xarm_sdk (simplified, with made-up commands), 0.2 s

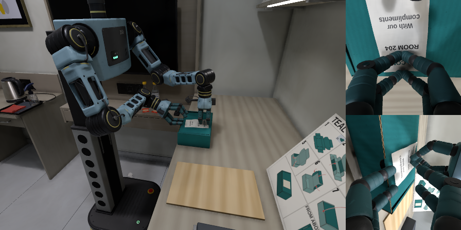R 396 19 946, 89 0 -45, 45 0 89, 31, tips 19 -19 131, 19 29 131, -19 29 131, -19 -17 131. L 505 30 934, 5 -1 -100, -1 100 -1, 0, tips 19 3 129, 19 -7 129, -19 -6 130, -19 4 130. Base. Camera 546 -779 1389, -21 86 -46, 97 23 -2
right.set_servo_cartesian([395.6, 19.1, 946.2, 117.1, 0.2, 89.9])
right.set_gripper_position(238)
right.move_thumb(18.8, -18.8, 130.6)
right.move_index(18.6, 28.6, 130.9)
right.move_middle(-18.6, 28.6, 130.9)
right.move_ring(-18.6, -16.8, 130.8)
left.set_servo_cartesian([504.6, 30.5, 934.0, -179.6, 2.6, -179.7])
left.set_gripper_position(0)
left.move_thumb(18.7, 2.6, 129.4)
left.move_index(18.6, -7.3, 129.3)
left.move_middle(-18.6, -6.3, 130.0)
left.move_ring(-18.6, 3.7, 130.0)
base.move(0.0, 0.0, 0.0)

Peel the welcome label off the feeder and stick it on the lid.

right.set_servo_cartesian([382.6, -6.2, 955.0, 117.8, 0.2, 89.9])
right.set_gripper_position(383)
right.move_thumb(18.8, -33.1, 131.2)
right.move_index(18.6, 33.3, 131.0)
right.move_middle(-18.6, 33.3, 130.9)
right.move_ring(-18.6, -32.8, 131.4)
left.set_servo_cartesian([504.9, 31.5, 928.4, -179.8, 2.9, -179.6])
left.move_thumb(18.7, -17.7, 116.7)
left.move_index(18.6, 24.3, 108.7)
left.move_middle(-18.6, 25.2, 108.4)
left.move_ring(-18.6, -27.7, 107.3)
base.move(-0.1, 0.0, 0.0)
